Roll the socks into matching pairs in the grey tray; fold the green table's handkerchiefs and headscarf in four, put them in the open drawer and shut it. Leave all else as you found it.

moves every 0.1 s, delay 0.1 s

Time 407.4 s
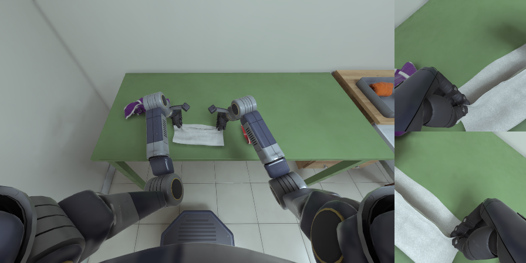C555 R527655361487597478489521597000t515544623i522552626m503546625r488547622l472588610e571623279 L477656364512596477484479404000t514455623i522449626m502454625r487454622l473413610e476620277 E500556

hold
hold
R501504503498500500500 L500504504498500500500
R501508507497501499500 L500508509496500501500
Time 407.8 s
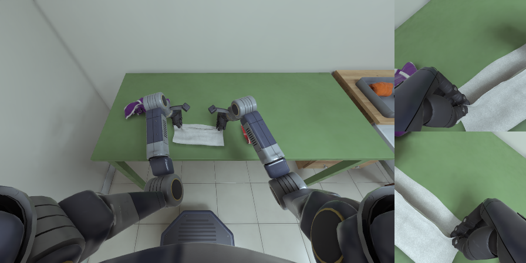C555 R527656361486596477489521597000t515544623i522552626m503546625r488547622l472588610e571623279 L477656364512597477484479404000t514455623i522449626m502454625r487454622l473413610e476620277 E500556

R501512510496502499500 L500511511496499501500
R501514511495502500500i497477489 L500513512496499501500
R501515510495502500500 L499515511495499501500
R501515509495501499500 L499515510495499501500
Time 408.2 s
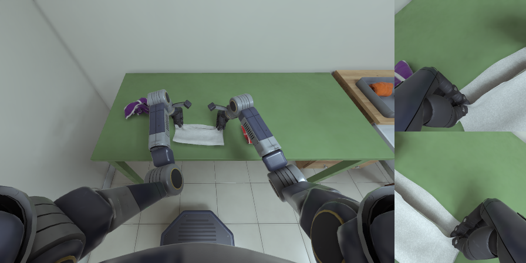C555 R528661365486595471492528596000t515544623i522552626m503546625r488547622l472588610e570620284 L478661369512595470485472405000t515455623i522449626m502454625r487454622l473413610e476616283 E500556

R501513508496500499500 L499514508496500501500
R501511505497500500500 L499512506497500501500
R500506502498500500500 L499507502
R501501500
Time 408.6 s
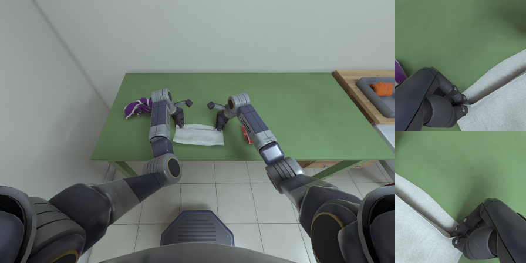C555 R528667368487593465492534594000t515544623i522552626m502546625r488547622l472588610e569617289 L478667372511593464486465407000t515455623i522449626m502454625r487454622l473413610e475612289 E500556

hold
hold
R500500500503500500500t504529484i497478489 L499499500503500500500t505471484i497521490m503508495r500499500
R500500501506500500500t503518491i498488495m502499498r499504500l500499500 L499499501506500499500t503482491i498512495m502501498r499493501l500503500
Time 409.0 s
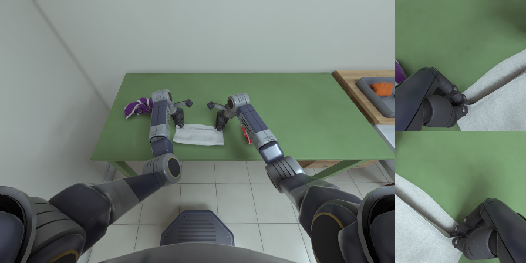C555 R528667369487593466492534594000t515544623i522552626m502546625r488547622l472588610e568617290 L478667372511593465486466407000t515455623i522449626m502454625r487454622l473413610e474612290 E500556

R500499501508500500500t501495499i499506500m501514501r498514502l500493501 L499499501508500499500t501505499i500494500m501486501r499482501l499507500
R499499500509500499500t500479501i499519499m500521501r498522500l501488500e504506490 L499499500509500500500t501522501i500482500m500479501r498476501l499507500
R499499500509500499500t500476502i499519500m500520501r498520500l501489499 L500499500510501500500t500526502i500481500m501476501r500484500l500508499
R499499501509499500500t500480501i500516499m501514499r501512499l501493498 L501499501510501499500t500521501i499484499m501485499r501493499
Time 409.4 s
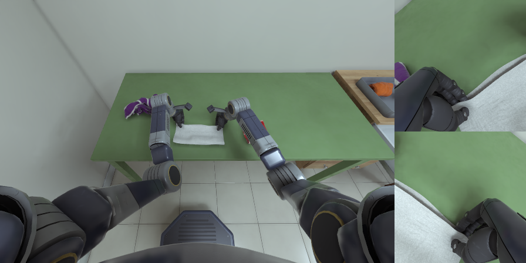C555 R528667370487596477493522597014t515533624i521563626m503562626r486563622l472577612e570620286 L478667374511596476486478404013t515466624i522438626m503438626r486434623l472420610e475616285 E500556

R499499503510499500500t500492500i500506499m501508499r501505499l500501499 L501499502509500499500t500509500m501493499r501496499
R499498503509500499500r502503500l500502499 L500498503509500500500t500502500i499498499r501496499
R499498503508500499500m500501500 L501498504508500500500
R499498505507500500500t500501500 L501498505507500500500t500499500
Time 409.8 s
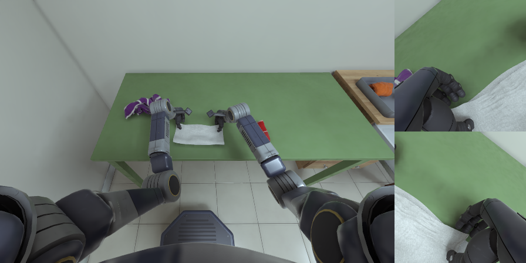C555 R528667372488599490492509599038t515520624i521573625m504573625r487572622l473575609e570623280 L478667376512599490485492401038t515480624i521427625m504427625r487428622l472425609e474620279 E500556

R500498507506500500500 L501498507506500500500
R500498509505500499500 L501498509505500500500
R500497510503500499500 L501497510
R500496511501500499500 L500495511501500501500
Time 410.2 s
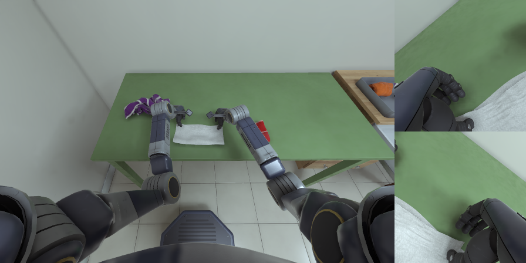C555 R528666376488599499492500600037t515521624i521573625m504572625r488573622l473575609e569624279 L479666380511599498485500401037t515479624i521428625m504427625r488427621l472425609e474620278 E500556

R500494512 L500493512e505489514
R500490512500500499500 L501491512
R501484510 L501484510500500501500
R500478508500500499500 L501478508
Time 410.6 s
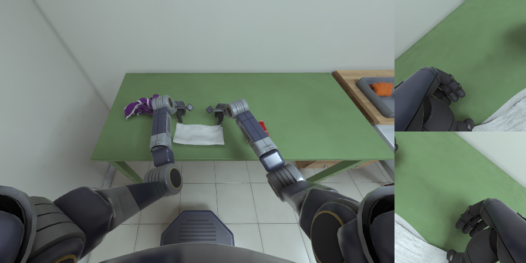C555 R528663382490599499492500600036t515521624i521573625m504572625r488573622l473575609e569620284 L479663386510599498485500401037t515479624i521428625m504427625r488427621l472425609e475617283 E500556

R500472505 L501473505501500501500
R500472502501500499500 L500472502
R500482499 L500481500500500501500
hold
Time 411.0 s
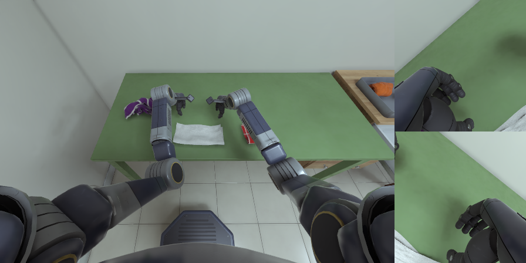C555 R528652384491600500492499600036t515521624i521573625m504572625r488573622l473575609e570617289 L479652388509600499485500401037t515479624i521428625m504427625r488427621l472425609e477613287 E500556

hold
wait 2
R499499499
L499499498
R499499499
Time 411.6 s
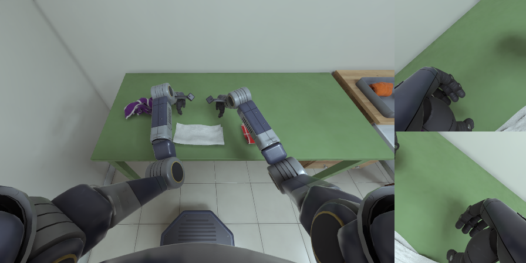C555 R528652384491600500492500600036t515521624i521573625m504572625r488573622l473575609e570617289 L479652388508600498485500401037t515479624i521428625m504427625r488427621l472425609e477613287 E500556

L499499498
hold
hold
R506495493501500499500 L499498496501504500500i500499500
R514491487503499498500 L498497493501509501500
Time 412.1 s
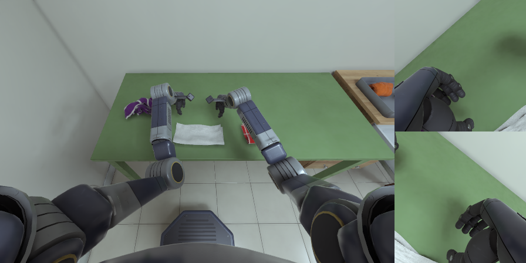C555 R528652384491600500492500600036t515521624i521573625m504572625r488573622l473575609e570617289 L479652388508600498485500401037t515479624i521428625m504427625r488427621l472425609e477613287 E500556

R518489483504499498500 L497496492501511501500
R519489481505499497500e510510479 L498495492502512501500
R520489478506499497500 L498496491502513501500
R522490476506499497500 L497497490502514501500
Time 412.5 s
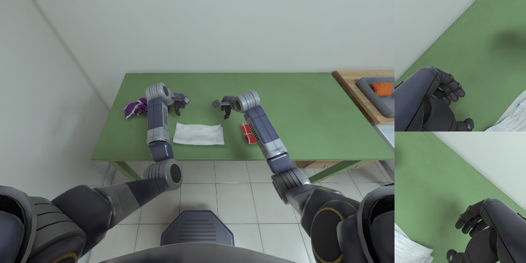C555 R536647378494600506491494599036t515521624i521573625m504572625r488573622l473575609e574621281 L478650385507600499470501405037t515479624i521427625m504427625r488427621l472425609e475615286 E500556

R522491474506499498500 L497497490502515501500
R522493473506498498500 L497497489501516501500
R521495471507498499500 L497498488501517502500
R521496470508498500500 L497499488502517502500
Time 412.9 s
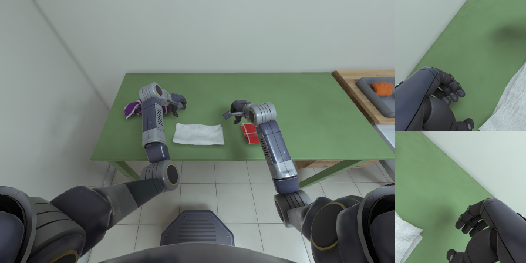C555 R546643367498599516488484598036t515521624i521573625m504572625r488573622l473575609e573628265 L477649381505600501448503414037t515479624i521427625m504427625r488427621l472425609e472616286 E500556

R520497469508497501500 L497499488502517501500
R518497470507497501500 L497499488501518500500e496498504
R516497472507498501500 L497501487501518500500e496497505
R515498473506498501500 L497502486500518500500
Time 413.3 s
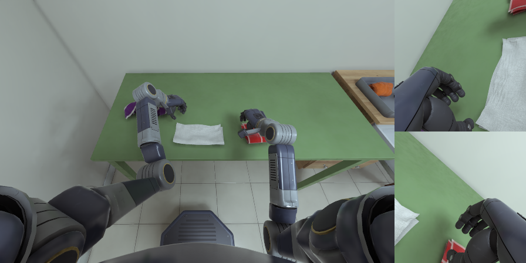C555 R555642355495596528485472595036t515521624i521573625m504572625r488573622l473575609e559633246 L476649376503600502427504432037t515479624i521427625m504427625r488427621l472425609e470616287 E500556

R513499475506498500500 L497503485500518500500
R510500479505499500500 L497504485500518499500
R505500488 L498506486500518499500
R501500496 L498507487500518500500
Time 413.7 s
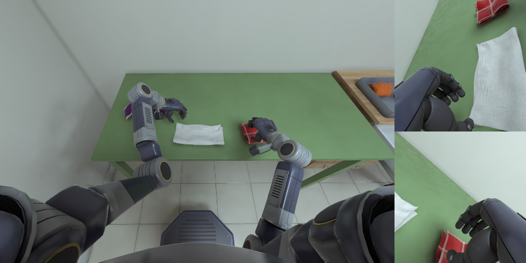C555 R561641345493593537484463591036t515521624i521573625m504572625r488573622l473575609e543632237 L475651370504600502411504455037t515479624i521427625m504427625r488427621l472425609e467616289 E500556

L499508488500517500500
L499508490500516499500
L499509491500515499500
L499512493500515500500
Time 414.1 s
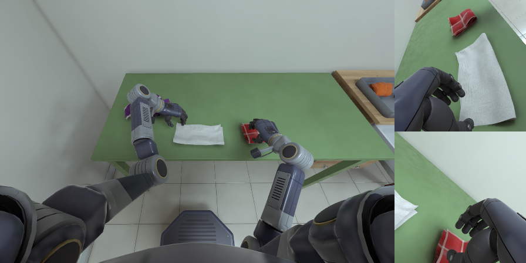C555 R561641344493593537484463591036t515521624i521573625m504572625r488573622l473575609e542632236 L475654365505600501402505480037t515479624i521427625m504427625r488427621l472425609e464616290 E500556

L500520495500514500500
L500527496500512500500
L500528497500507500500
L500523498500503500500
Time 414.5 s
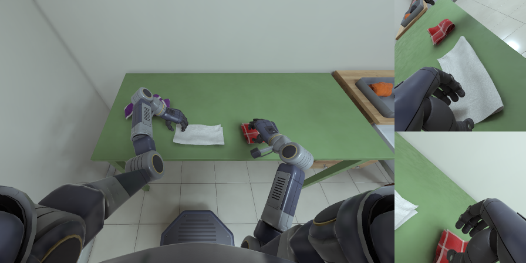C555 R561641344493593537484463591036t515521624i521573625m504572625r488573622l473575609e542632236 L475663363505600500400505502037t515479624i521427625m504427625r488427621l472425609e460614293 E500556

L499513499
hold
Lt499501500
hold
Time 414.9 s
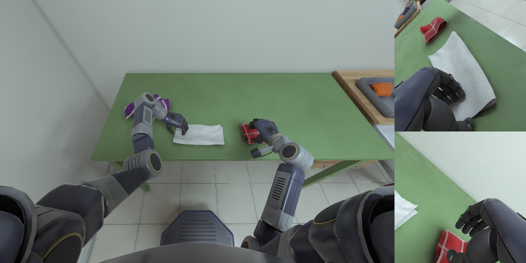C555 R561641344493593537484463591036t515521624i521573625m504572625r488573622l473575609e542632237 L474670363505600500400505505037t516479624i521427625m504427625r488427621l472425609e459614294 E500556

hold
L500501498
Lt498502501
R501500499
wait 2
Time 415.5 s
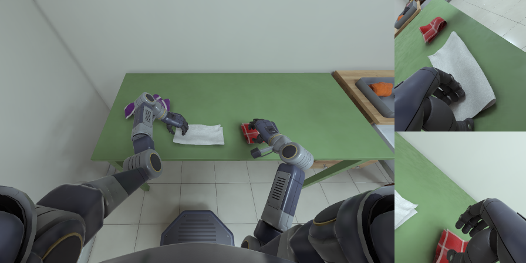C555 R562642344493593537484463591036t515521624i521573625m504572625r488573622l473575609e542632237 L474669363505600500400505504037t515479624i521427625m504427625r488427621l472425609e459614294 E500556

hold
L500502499t499495500i500504500m500505500r500505500l500506500
L501502499
L502502499m500505500r500505500l500506500
L503502499t499494499i500504500m500505500r500505500l500505500
L503502498t500494499m500505500r500505500l500505500
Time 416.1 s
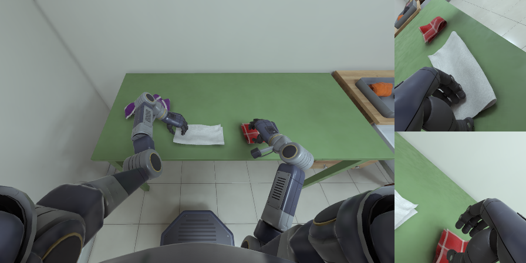C555 R562642344493593537484463591036t515521624i521573625m504572625r488573622l473575609e542632237 L475669363505600500400505504031t515477625i521430625m504432625r488432621l472431609e459614294 E500556

L503502498i500504500m500505500r500505500l500505500
L503502498t500495500i500504500m500505500r500505500l500505500
L503502498m500505500r500505500l500505500
L503502498t500495500i500504500m500505500r500505500l500505500
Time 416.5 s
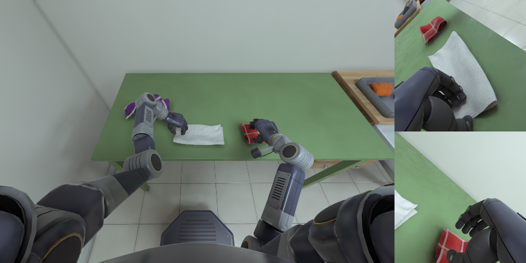C555 R562642344493593537484463591036t515521624i521573625m504572625r488573622l473575609e542632237 L476669363505600500400505504023t515474624i521435625m504438625r488438621l472437609e460614294 E500556

L503502498t500494500i500504500m500505500r500505500l500505500
L503502498t500493499i500504500m500505500r500505500l500505500
L503503498t500493499i500504500m500505500r500505500l501505500
L503503498t500493499i500504500m500505500r500505500l501505500
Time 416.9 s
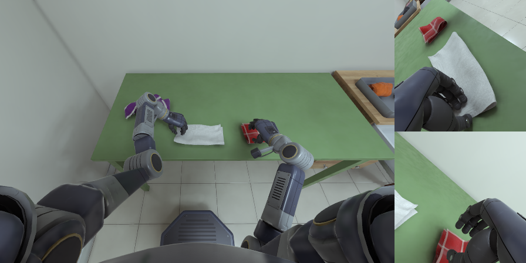C555 R562642344493593537484463591036t515521624i521573625m504572625r488573622l473575609e542632237 L476669363505600500400505504014t515471625i521440625m504444625r488444622l472443609e460614294 E500556

L503502497t500494500i500504500m500505500r500505500l500505500
Lt500494500i500504500m500505500r500505500l500505500
Lt500493500i500505500m500505500r500505500
Lt500492499i500505500r500503500
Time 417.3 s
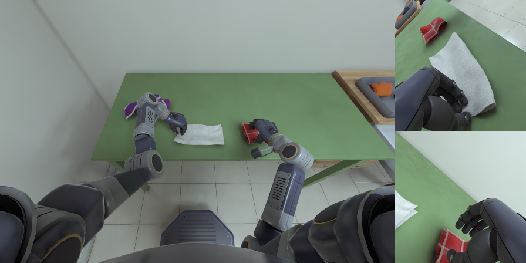C555 R562642344493593537484463591036t515521624i521573625m504572625r488573622l473575609e542632237 L477669363505600500400505504005t515467625i521444625m504450626r488450622l472449609e460614294 E500556

Lt500491499i500505500
Li500506499
Lt501494498
Lt502482494i499510496m500505497
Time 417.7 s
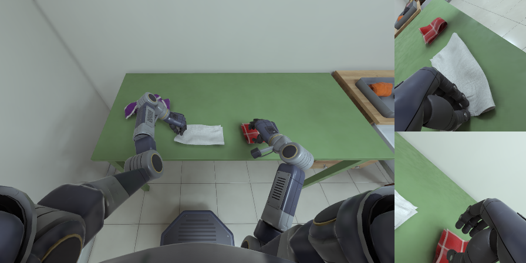C555 R562642344493593537484463591036t515521624i521573625m504572625r488573622l473575609e542632237 L477669363505600500400505504000t514465626i521447626m504452626r488453622l472451609e460614294 E500556

Lt504469487i499516493m501508495
Lt505461481i498520490m501510494
Li497515492
Lt504471484i495514493
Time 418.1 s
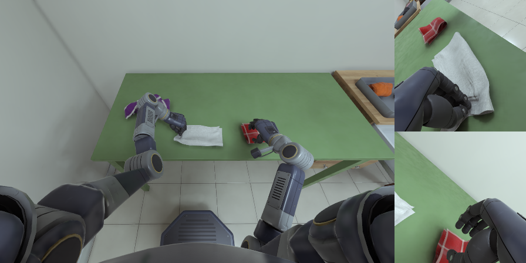C555 R562642344493593537484463591036t515521624i521573625m504572625r488573622l473575609e542632237 L477670363505600500400505504000t515455623i524453624m505455624r488453622l472451609e460614294 E500556

hold
hold
Li497517491
hold
L501498499
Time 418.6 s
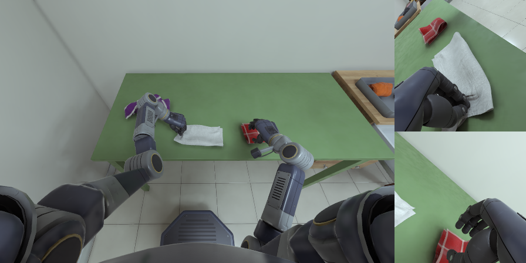C555 R562642344493593537484463591036t515521624i521573625m504572625r488573622l473575609e542632237 L477670363505600500400505505000t515454623i522451625m505455624r488453622l472451609e460614294 E500556

L502494499
L503488499i497518492
L504484499
L505484498
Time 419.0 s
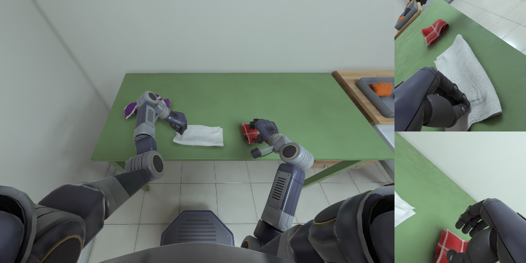C555 R562642344493593537484463591036t515521624i521573625m504572625r488573622l473575609e542632236 L478666362505600500400505504000t515453622i522450626m505455624r488453622l472451609e461614293 E500556

L505484498i497519491
L505486499e507497502
L506488499t501494498i499506497m499498499r500496500l500496500
L504492499i498506497
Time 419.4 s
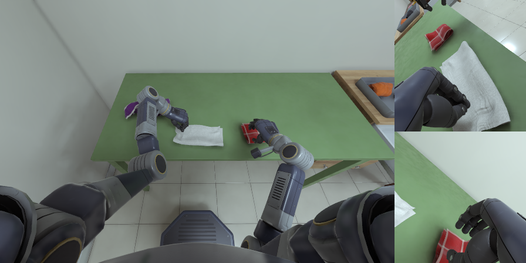C555 R562641344493593537484463591036t515521624i521573625m504572625r488573622l473575609e542632236 L481660362505600500400505504000t515453622i522450626m505455624r488453622l472451609e463614293 E500556

L501496499t502491496i498508496m499499499
Lt502489494i498510496
Lt501495497i500508498m499499501
Rt500499500m500501500l500501500 Lt500503500i500503500m499497502
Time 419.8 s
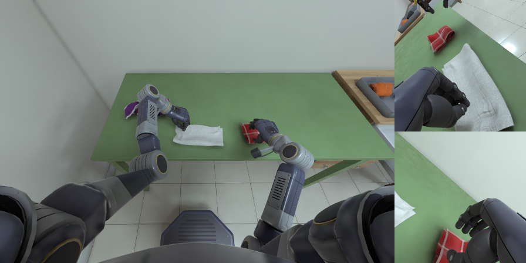C555 R562641344493593537484463591036t515521624i521573625m504572625r488573622l473575609e542632236 L481658362505600500400505504000t514452622i522448626m504453624r488449622l472447609e464614293 E500556

R494500502499501500500 L497500499t500506501i500499500m499494502r500497500l500497501
R487500506497503500500 L494500499500500502500t500515502i500490501m499485503r499489501l499493501
R481501509496506500500 L491500499500501503500t500524501i502477502m498476503r500484501l499485501
R477502510495508500500 L489500499500501503500t500523500i501477501m500480501r500481500l500485500
